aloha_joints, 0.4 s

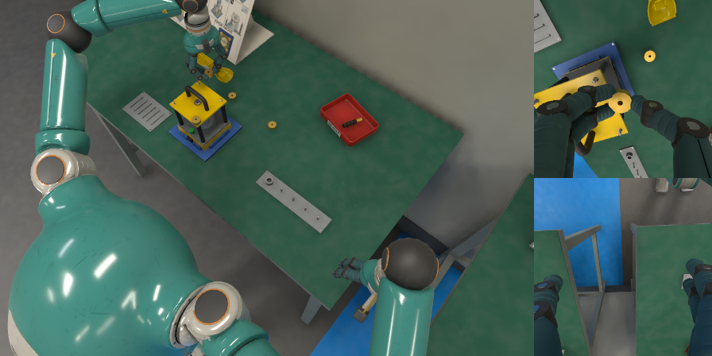R joints 115 127 -55 119 122 -108 -62, 322 -427 203, 1 1 -100, 0 100 1, 126, tips 0 -75 146, 12 74 147, -12 74 147. L joints 138 74 -84 91 -69 100 23, 542 231 178, 1 -1 -100, 91 -42 1, 14, tips 0 15 144, 12 -16 146, -12 -16 146. Torso joints 323. Base. Camera 97 -376 968, 33 31 -89, 65 -76 -2
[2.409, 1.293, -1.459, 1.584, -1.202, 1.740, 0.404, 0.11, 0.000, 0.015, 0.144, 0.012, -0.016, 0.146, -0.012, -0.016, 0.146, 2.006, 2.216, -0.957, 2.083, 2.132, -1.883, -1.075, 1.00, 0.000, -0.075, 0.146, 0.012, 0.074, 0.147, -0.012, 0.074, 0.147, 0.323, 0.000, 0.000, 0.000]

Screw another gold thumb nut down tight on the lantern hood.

[2.440, 1.376, -1.442, 1.643, -1.168, 1.795, 0.474, 0.00, 0.000, 0.004, 0.139, 0.012, -0.006, 0.142, -0.012, -0.006, 0.142, 2.006, 2.216, -0.956, 2.083, 2.132, -1.883, -1.074, 1.00, 0.000, -0.075, 0.146, 0.012, 0.074, 0.147, -0.012, 0.074, 0.147, 0.323, 0.000, 0.000, 0.000]
